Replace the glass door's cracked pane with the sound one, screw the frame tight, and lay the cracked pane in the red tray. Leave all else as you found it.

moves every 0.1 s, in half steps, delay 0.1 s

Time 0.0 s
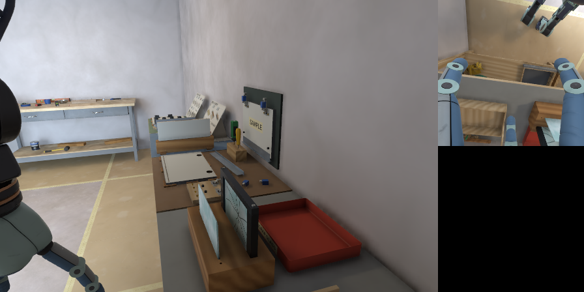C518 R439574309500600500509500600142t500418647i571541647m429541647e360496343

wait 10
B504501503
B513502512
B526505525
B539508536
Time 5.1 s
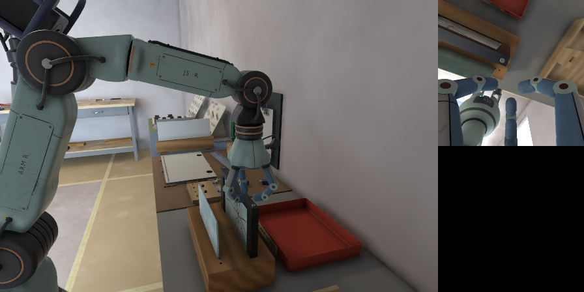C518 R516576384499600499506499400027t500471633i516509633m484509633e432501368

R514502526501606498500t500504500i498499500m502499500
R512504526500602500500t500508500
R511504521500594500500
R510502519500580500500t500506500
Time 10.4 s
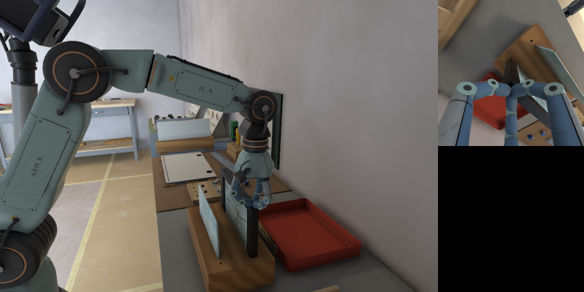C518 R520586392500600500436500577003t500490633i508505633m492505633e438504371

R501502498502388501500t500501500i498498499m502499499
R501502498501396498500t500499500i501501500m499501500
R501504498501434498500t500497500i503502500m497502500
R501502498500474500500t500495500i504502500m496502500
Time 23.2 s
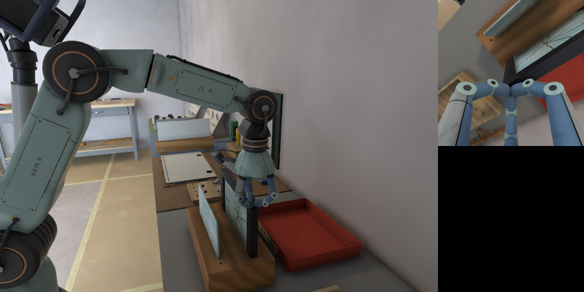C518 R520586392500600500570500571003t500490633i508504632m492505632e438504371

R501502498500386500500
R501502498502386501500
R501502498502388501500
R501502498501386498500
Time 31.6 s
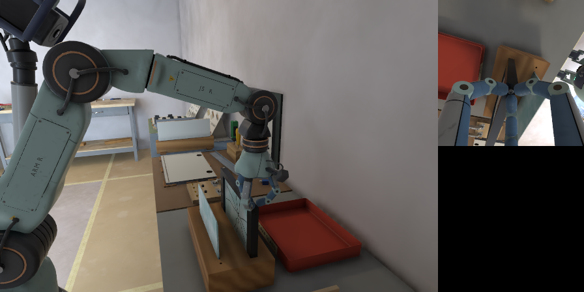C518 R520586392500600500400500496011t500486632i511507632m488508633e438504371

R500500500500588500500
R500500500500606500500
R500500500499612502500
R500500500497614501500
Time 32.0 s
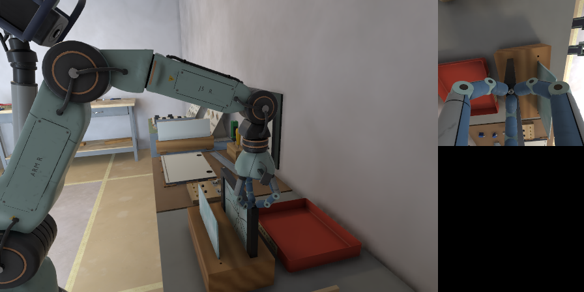C518 R520586392500600501412500547012t500486632i512507632m488507633e438504370

R500500500497612501500
R500500500500612500500
R500500500500610500500
R500500500500610500500
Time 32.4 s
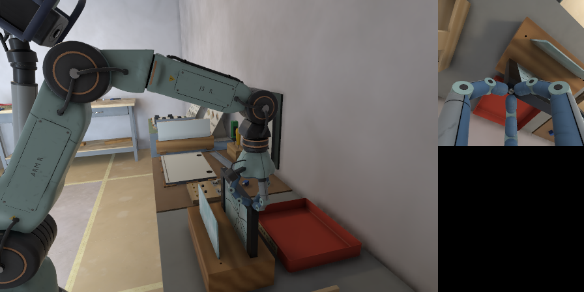C518 R520586392500600500477500597012t500486632i512507632m488507633e438504370

R500500500497612501500
R500500500499612502500
R502500501500610500500
R501500498498610499500
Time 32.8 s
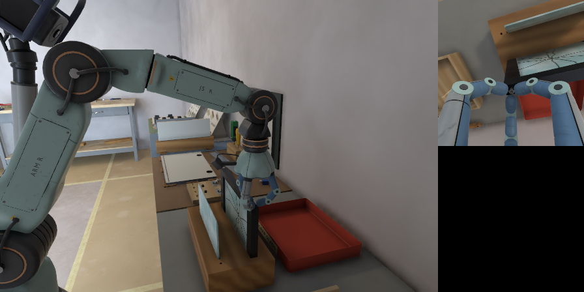C518 R520586392499600500557500582012t500486632i512507632m488507633e438504371

R500500500498612499500
R500500500500612500500
R500500500500614500500
R500500500499612502500
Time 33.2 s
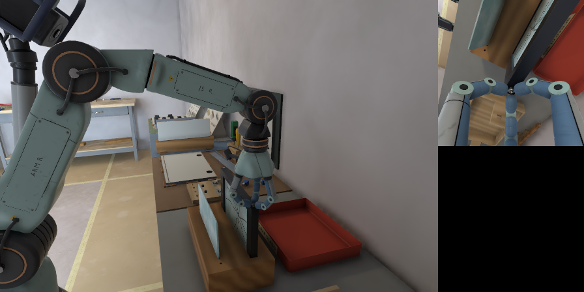C518 R520586392500600500599500514012t500486632i512507632m488507633e438504371

R500500500499610502500
R500500500500610500500
R500500500498612499500
R500500500498612499500
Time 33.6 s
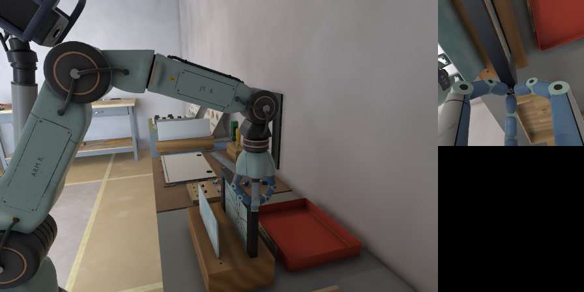C518 R521586392499600500576501435012t500486632i512507632m488507633e438504371

R500500500500612500500
R500500500500612500500
R500500500500612500500
R500500500498612499500
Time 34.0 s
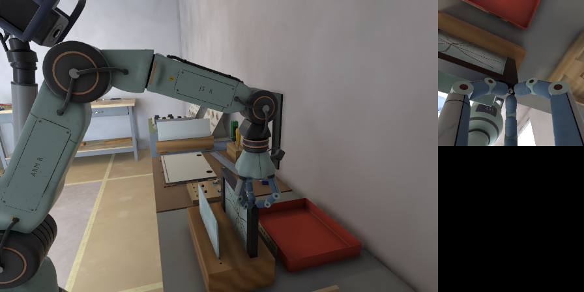C518 R521586392500600500504500400012t500486632i512507632m488507633e438504370

R500500500497610501500t500505500i496498500m504497500
R500500500499612502500
R500500500500606500500i496498500m504497500
R500500500500566500500t500499500i496497500m501500500
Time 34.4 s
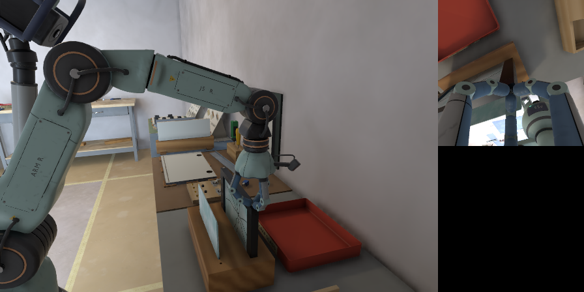C518 R521586392499600500428500431006t500489632i510506632m490506633e439504371

Ri496497500
Rt500501499i499499499m502499498
Rt500504498i497499497m505497496
hold
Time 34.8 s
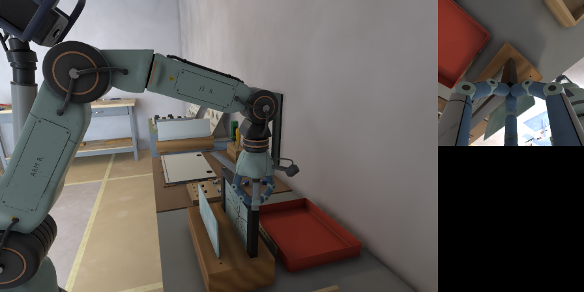C518 R521586392499600501411500454004t500489632i507504633m491505633e438504370

R499500502500492500500m504496497
R500500500500454500500i497498498
R500502500500412500500t500504498i496498497m505495497
R500502500501392498500i496497497m506495496
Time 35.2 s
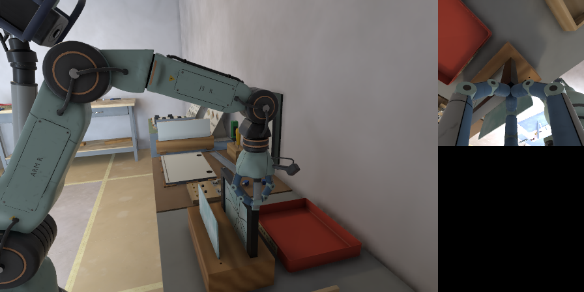C518 R520586392499600501419500442003t500490632i507505632m491505632e438504370

R500502500501388498500t500505497i495496496
R500502500500390500500m507495495
R500502500500388500500
R500502500502388501500
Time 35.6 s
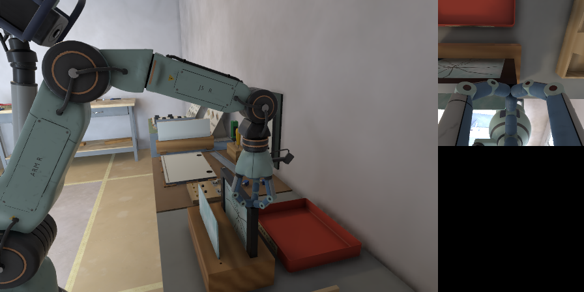C518 R520586392500600500486500401003t500490632i507505632m491505633e438504371

R500502500502390501500
R500502500500386500500
R500502500500388500500
R500502500502388501500
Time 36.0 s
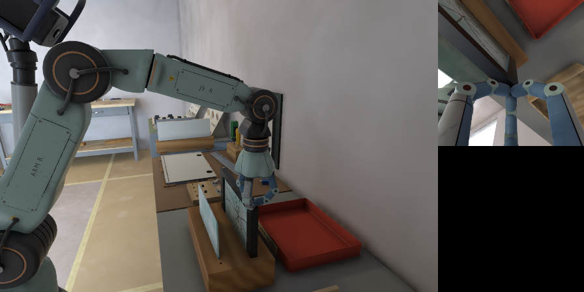C518 R520586392500600500564500424003t500490632i507505632m491505633e438504371

R501502498502390501500
R501502498501390498500
R499502497501388498500
R499502497502388501500
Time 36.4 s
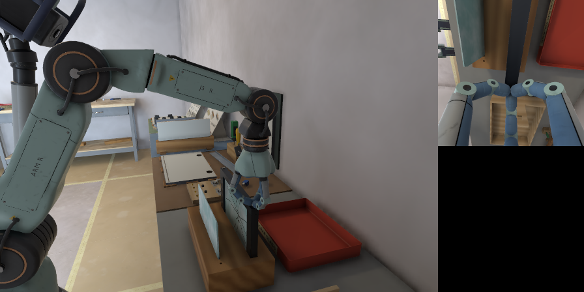C518 R521586392500600500600500497003t500490632i508504632m492505633e438504371

R501502498502388501500
R503502499500388500500i494496495m506494495
R501502498500388500500
R501502496500388500500
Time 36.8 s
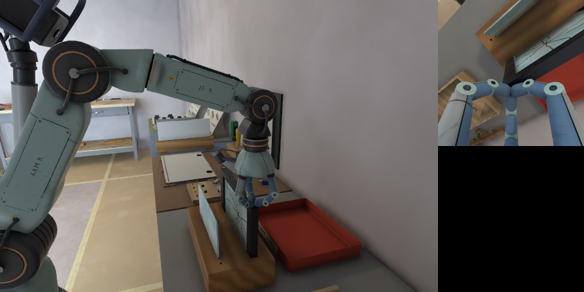C518 R520586392500600500570500572003t500490632i508504632m492506633e438504371

R501502496501390498500
R501502498501388498500
R501502498500386500500
R501502498500388500500
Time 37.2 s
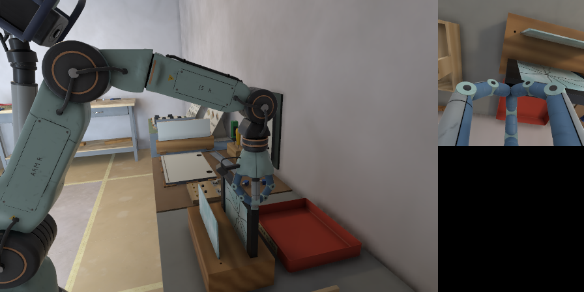C518 R520586392500600500494500600003t500490632i508504632m492506633e438504371

R501502498502390501500
R501502498502390501500
R501502498500388500500t500504498i495497497m504495497
R501502498501388498500t500501499i498499499m502498499
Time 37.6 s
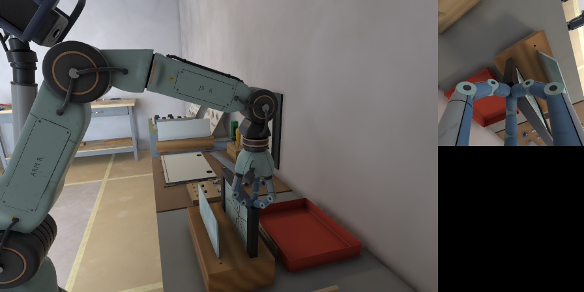C518 R520586392499600501422499562003t500490632i507505632m492505633e438504370

R501502498501398498500t500499500i501500500m499501500
R500502500500436500500t500497500i503502500m497502500
R500502500500476500500t500496500i504502500
R500502500500496500500
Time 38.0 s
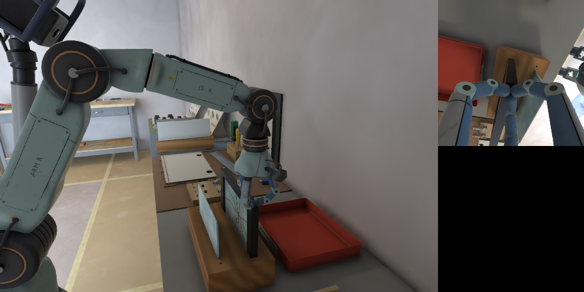C518 R520586392500600500400500498005t500489632i508505632m490506633e438504370

Ri503501500
hold
R500500500500508500500m499500500
R500500500500546500500
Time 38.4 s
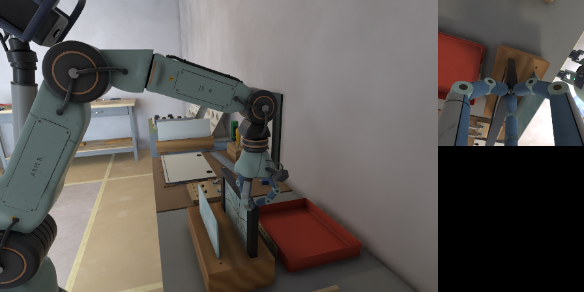C518 R520586392500600500400500496011t500486632i512507632m488507633e438504370

R500500500500588500500i500500501
R500500500500608500500t500500501
R500500500499612502500
R502498501499612502500
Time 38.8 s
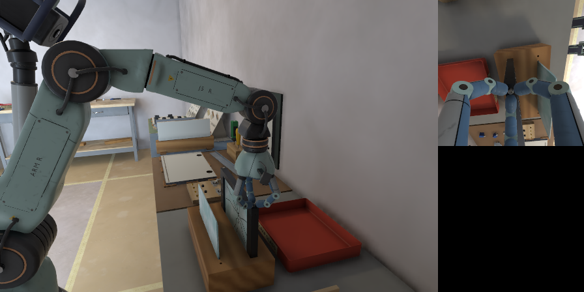C518 R520586392500600501412500548012t500486632i512507633m488507633e438504370

R502500501497610501500
R500500500497612501500
R500500500500610500500
R500500500500610500500
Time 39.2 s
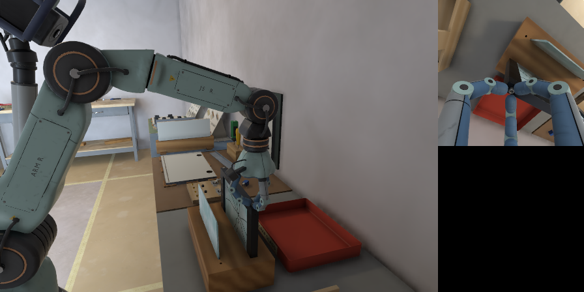C518 R520586392499600500477500597012t500486633i512507633m488507633e439504371

R498500499500612500500
R500500500497610501500
R500500500499610502500
R500500500500612500500
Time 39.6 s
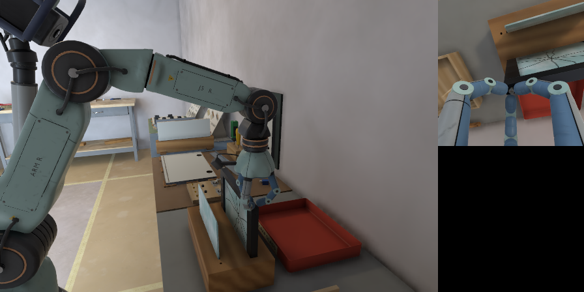C518 R520586392500600500556500583012t500486633i512507633m488507633e438504371

R500500500498612499500
R500500500498610499500
R500500500500612500500
R500500500500614500500
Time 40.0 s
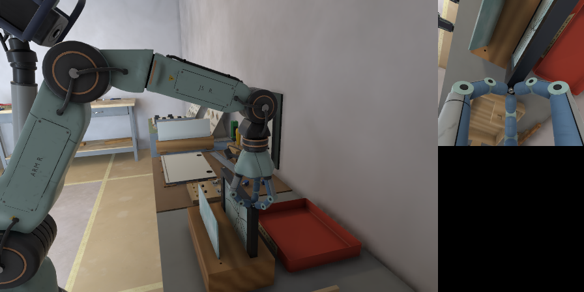C518 R520586392500600500599500514012t500486633i512507633m488507633e438504371

R500500500499612502500
R500500500500610500500
R500500500500612500500
R500500500500610500500
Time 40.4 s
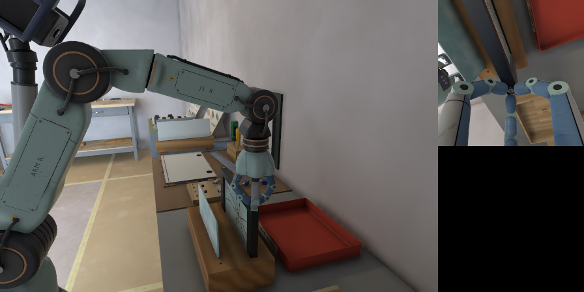C518 R520586392500600500576500435012t500486633i512507633m488507633e438504370

R500500500499612502500
R500500500497610501500
R500500500498612499500
R500500500498612499500
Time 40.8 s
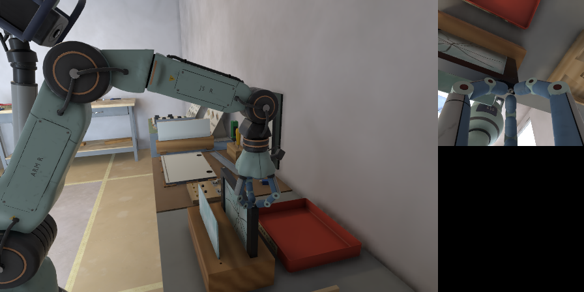C518 R520586392499600500504500400012t500486633i512507633m488507633e438504371

R500500500500610500500t500505500i495497500m505498500
R500500500500612500500
R500500500500604500500t500505500i495497500m505497500
R500500500500564500500t500500499m501499499
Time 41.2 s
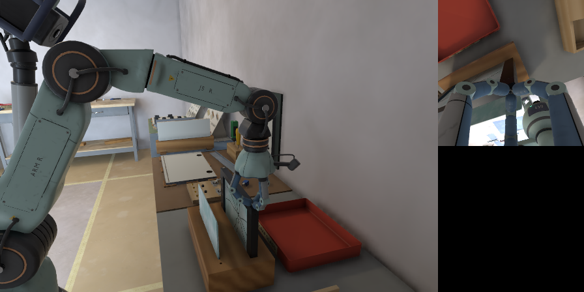C518 R520586392500600501428500431005t500489633i509505633m490506633e438504370

R500502500499524502500t500502498i497499497m503498497
R500502500499504502500t500504497i495498495m505497496
Rm504497497
R500502500500492500500t500503498
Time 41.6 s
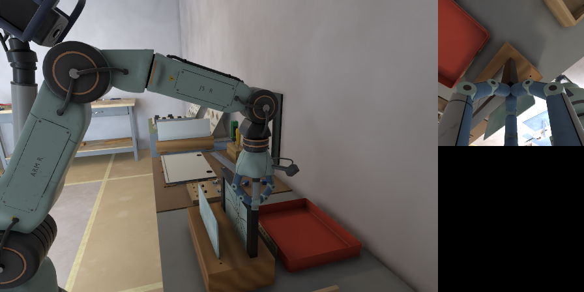C518 R520586392499600501411500454003t500490632i508504633m491505633e438504370

R500502500500454500500i496498497
R500502500501412498500
R500502500501390498500
R500500500500388500500i496497497m505497496
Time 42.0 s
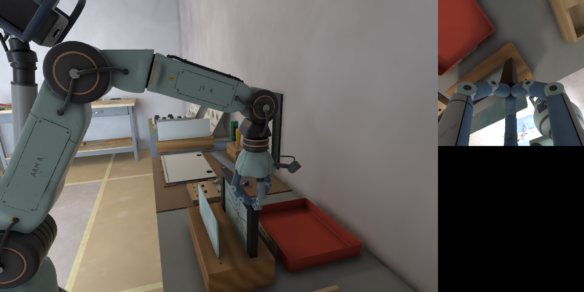C518 R521586392500600500431500428003t500490632i508504632m491505633e438504370

R500502500500388500500
R500502500502388501500t500504497i494497496m507496495
R498502499502388501500
R500502500502388501500
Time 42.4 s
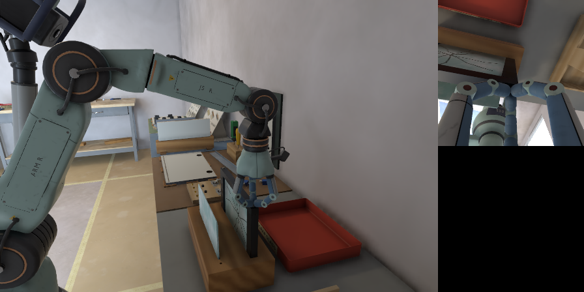C518 R520586392499600500507500400003t500490632i508504632m491505632e438504371

R500502500501388498500
R500502500501388498500
R501502498500388500500
R501502498502386501500
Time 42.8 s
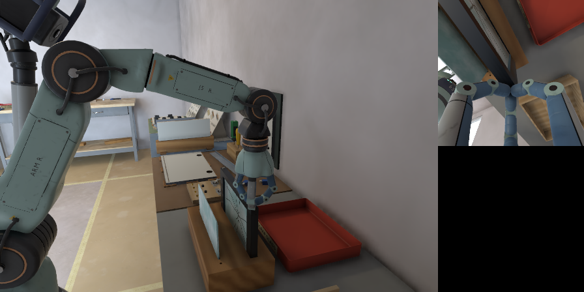C518 R520586392500600500578500438003t500490632i508504632m491505632e438504370

R501502498502388501500
R501502498500388500500
R501502498500390500500
R501502498500390500500
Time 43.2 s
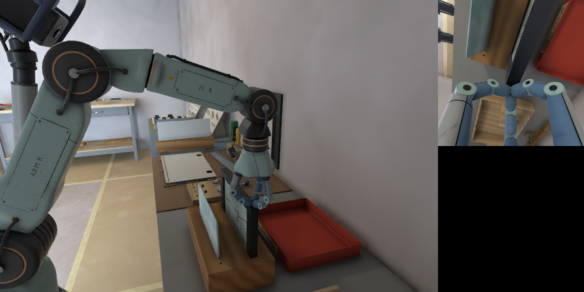C518 R520586392500600500598500518003t500490632i508504632m491505632e438504371

R501502498500388500500
R501502498502388501500
R501502498502388501500
R501502498501390498500
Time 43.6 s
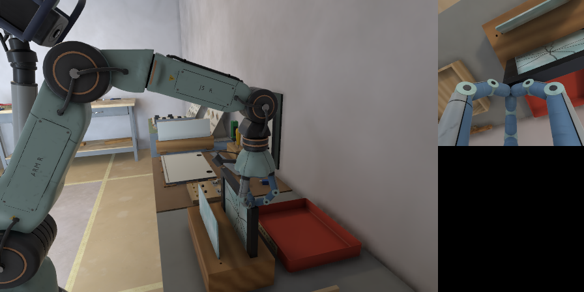C518 R520586392499600500552500585003t500490632i508504632m491505632e438504371

R501502498501390498500
R501502498500388500500
R501502498500388500500t500505498i493496496m507496495
R501502498500388500500
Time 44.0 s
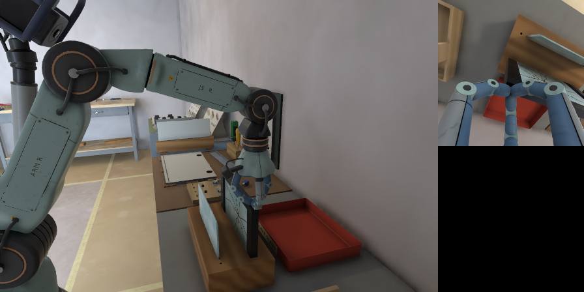C518 R520586392500600500473500596003t500490632i508504632m491505632e438504371

R501502498502388501500
R500502500502390501500t500503498i495496496m506497496
R500502500501390498500t500501499i498499499m502499499
R500502500501394498500t500499500i501500500m499501500
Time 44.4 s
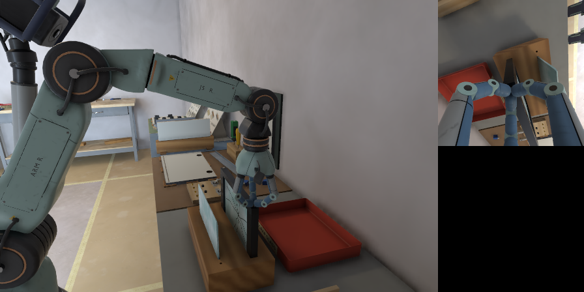C518 R520586392499600500411499545003t500491632i508505633m491505633e438504371

R500502500500434500500t500496500i503502500m497502500
Rt500496500i504502500m496502500
R500494500i503502500
R500484500i502501500
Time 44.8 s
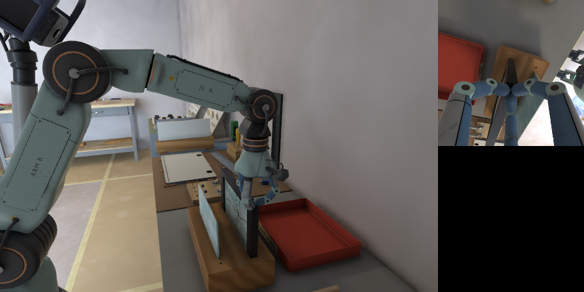C518 R520586392499600500400499496008t500487632i510506633m489506632e438504371

R500474500
R500472500
R500482500
hold
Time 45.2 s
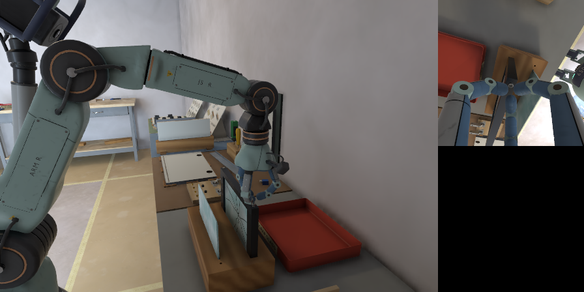C518 R520581392500600500400500496011t500486632i512507633m488507633e437504370

hold
hold
R498498510500526500500
R494498523500554500500
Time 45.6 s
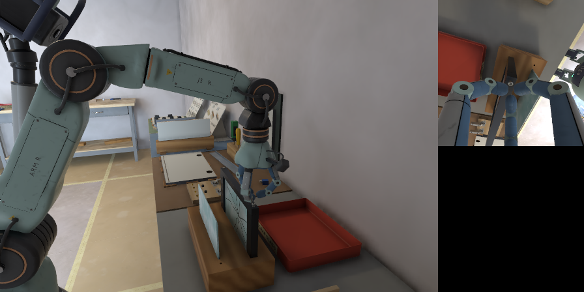C518 R520580392500600500400500498011t500486632i512507633m488507633e437504370

R490500533500580500500
R489500541500598500500
R489498543500608500500
R489498543499608502500
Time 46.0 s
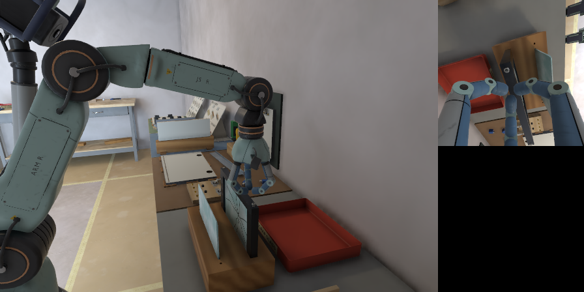C518 R518580400500600500418500558011t500486632i512507633m488507633e437503372

R489498543499608502500
R488500545500608500500
R486500544500610500500
R487500542499608502500
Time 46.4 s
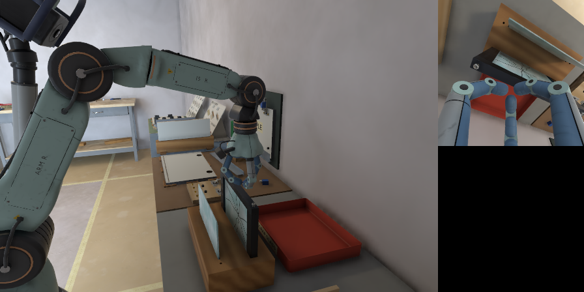C518 R516580409500600500486500599011t500486632i512507633m488507633e437504374

R489500543499608502500
R489500543500608500500
R487498542500608500500
R487498542500606500500
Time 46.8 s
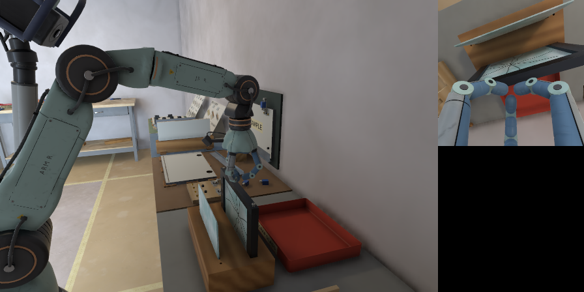C518 R513580419500600500562500579011t500486632i512507633m488507633e437505377

R489498543500608500500
R489498543500608500500
R488498545500610500500
R489500543500608500500
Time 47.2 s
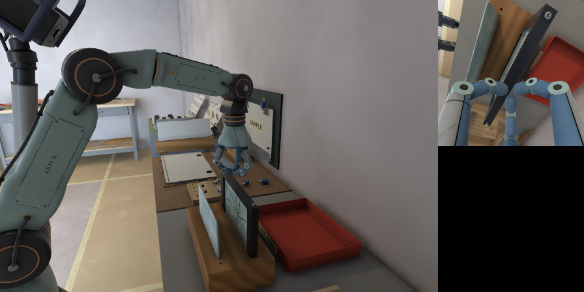C518 R510579428500600500600500510011t500486632i512507633m488507633e438506380

R489500543500608500500
R487500542500606500500
R487498542500608500500
R489498543500608500500
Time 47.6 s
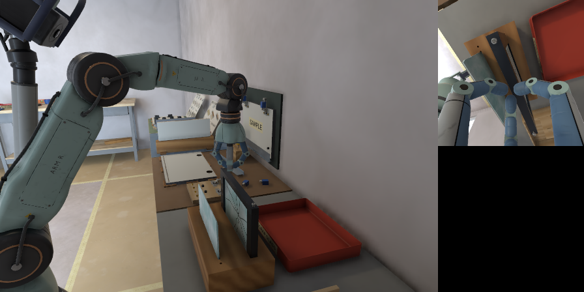C518 R508579437500600500576500435011t500486632i512507633m488507633e439507384

R489500543500608500500
R489500543500608500500
R488498545500608500500
R489498543500606500500
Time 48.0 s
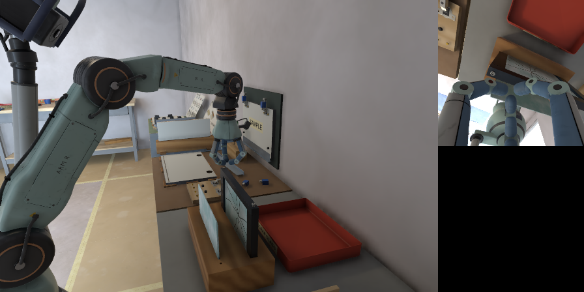C518 R505579447500600500506500400011t500486632i512507633m488507633e440510389

R491498535500590500500
R493500525500568500500
R494500515500540500500
hold
